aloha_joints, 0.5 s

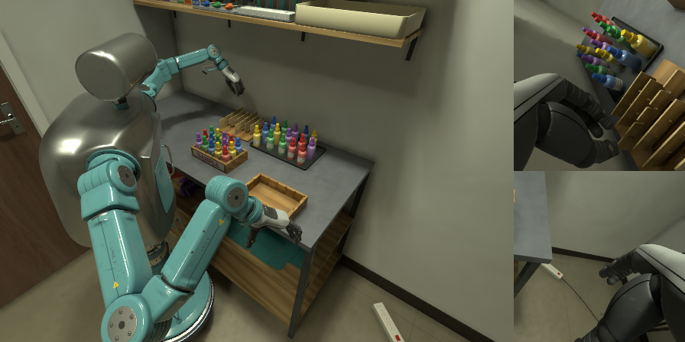R joints 33 65 -3 131 61 -95 37, 439 -348 187, 0 0 -100, 100 0 0, 96, tips 15 -12 123, 21 106 124, 4 106 125. L joints 79 88 -60 72 113 -69 -70, 466 602 195, 21 21 -95, -70 71 0, 14, tips 15 -32 125, 23 -61 126, 6 -62 125. Torso joints 289. Base. Camera 318 -758 752, 15 77 -62, 98 -18 1
[1.376, 1.542, -1.049, 1.264, 1.967, -1.212, -1.228, 0.15, 0.015, -0.032, 0.125, 0.023, -0.061, 0.126, 0.006, -0.062, 0.125, 0.578, 1.130, -0.045, 2.282, 1.071, -1.654, 0.653, 1.00, 0.015, -0.012, 0.123, 0.021, 0.106, 0.124, 0.004, 0.106, 0.125, 0.289, 0.000, 0.000, 0.000]

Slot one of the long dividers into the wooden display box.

[1.210, 1.459, -1.147, 1.331, 1.970, -0.905, -1.182, 0.13, 0.015, -0.033, 0.125, 0.024, -0.062, 0.125, 0.006, -0.060, 0.126, 0.577, 1.131, -0.044, 2.283, 1.072, -1.653, 0.653, 1.00, 0.015, -0.012, 0.123, 0.021, 0.106, 0.124, 0.004, 0.106, 0.125, 0.289, 0.000, 0.000, 0.000]
